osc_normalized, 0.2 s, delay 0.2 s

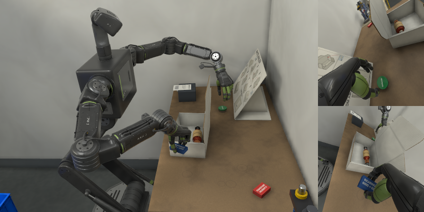R 366 -206 132, 0 0 -100, 44 90 0, 31, tips 15 21 124, 24 67 126, 6 68 125, -10 43 55, -22 42 51. L 537 326 97, 0 0 -100, -48 88 0, 57, tips 15 -11 125, 23 -83 126, 6 -83 125, -10 -40 66, -21 -39 60. Base. Camera 570 -1181 884, -23 85 -48, 97 21 -11

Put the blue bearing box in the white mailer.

[-0.006, 0.166, -0.014, 0.005, -0.006, 0.218, 0.65, 0.000, 0.000, 0.000, 0.000, 0.000, 0.000, 0.000, 0.000, 0.000, 0.000, 0.000, 0.000, 0.000, 0.000, 0.000, 0.000, 0.000, 0.000, 0.000, 0.000, 0.000, -0.19, 0.000, 0.000, 0.000, 0.000, 0.000, 0.000, 0.000, 0.000, 0.000, 0.000, 0.000, 0.000, 0.000, 0.000, 0.000, 0.000, 0.000, 0.000]
